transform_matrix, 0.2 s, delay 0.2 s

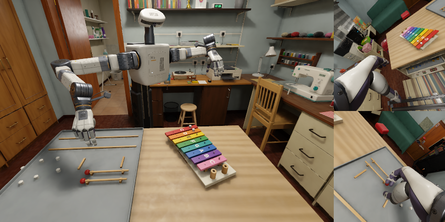R 373 -589 127, 0 1 -100, 90 -44 0, 23, tips 15 28 124, 24 66 125, 6 66 125, -10 40 66, -22 39 60. L 450 201 309, 0 0 -100, -88 48 0, 96, tips 15 12 123, 21 -106 124, 4 -106 125, -13 -107 122, -28 -104 102. Base. Camera 974 -717 533, -65 62 -45, 69 72 -1
right matrix: 0.442 0.897 0.000 0.373 0.897 -0.442 0.005 -0.589 0.005 -0.002 -1.000 0.127; gripper: 0.023; thumb: 0.015 0.028 0.124; index: 0.024 0.066 0.125; middle: 0.006 0.066 0.125; ring: -0.010 0.040 0.066; little: -0.022 0.039 0.060
left matrix: -0.478 -0.879 0.002 0.450 -0.879 0.478 0.001 0.201 -0.002 -0.001 -1.000 0.309; gripper: 0.096; thumb: 0.015 0.012 0.123; index: 0.021 -0.106 0.124; middle: 0.004 -0.106 0.125; ring: -0.013 -0.107 0.122; little: -0.028 -0.104 0.102
base: 0.000 0.000 0.000

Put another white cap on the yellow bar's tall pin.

right matrix: 0.397 0.918 0.000 0.331 0.918 -0.397 0.005 -0.687 0.005 -0.002 -1.000 0.114; ring: -0.010 0.040 0.065; little: -0.021 0.040 0.059
left matrix: -0.477 -0.879 0.001 0.450 -0.879 0.477 0.002 0.201 -0.002 0.000 -1.000 0.309
